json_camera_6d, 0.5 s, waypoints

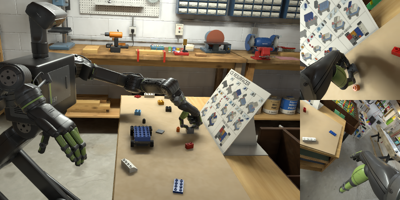R -229 138 708, -5 94 33, 97 12 -21, 96, tips 15 -12 123, 21 106 124, 4 106 125, -13 107 122, -28 104 102. L 185 134 1257, -4 94 34, -100 -2 -7, 8, tips 17 -29 106, 18 -61 108, 6 -44 74, -10 -40 65, -21 -39 59. Base. Camera 563, 5 -94 -33
{"right": {"position": [-0.229, 0.138, 0.708], "rotation": [0.238, -0.313, 0.920, 0.970, 0.123, -0.209], "gripper": 0.096, "thumb": [0.015, -0.012, 0.123], "index": [0.021, 0.106, 0.124], "middle": [0.004, 0.106, 0.125], "ring": [-0.013, 0.107, 0.122], "little": [-0.028, 0.104, 0.102]}, "left": {"position": [0.185, 0.134, 1.257], "rotation": [0.060, 0.341, -0.938, -0.997, -0.021, -0.071], "gripper": 0.008, "thumb": [0.017, -0.029, 0.106], "index": [0.018, -0.061, 0.108], "middle": [0.006, -0.044, 0.074], "ring": [-0.010, -0.040, 0.065], "little": [-0.021, -0.039, 0.059]}, "base": [0.000, 0.000, 0.000]}

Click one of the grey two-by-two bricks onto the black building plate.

{"right": {"position": [-0.229, 0.138, 0.708], "rotation": [0.238, -0.312, 0.920, 0.970, 0.122, -0.209], "gripper": 0.096, "thumb": [0.015, -0.012, 0.123], "index": [0.021, 0.106, 0.124], "middle": [0.004, 0.106, 0.125], "ring": [-0.013, 0.107, 0.122], "little": [-0.028, 0.104, 0.102]}, "left": {"position": [0.185, 0.134, 1.257], "rotation": [0.062, 0.341, -0.938, -0.997, -0.020, -0.073], "gripper": 0.005, "thumb": [0.017, -0.031, 0.105], "index": [0.019, -0.058, 0.106], "middle": [0.006, -0.044, 0.068], "ring": [-0.010, -0.040, 0.060], "little": [-0.020, -0.040, 0.054]}, "base": [0.000, 0.000, 0.000]}
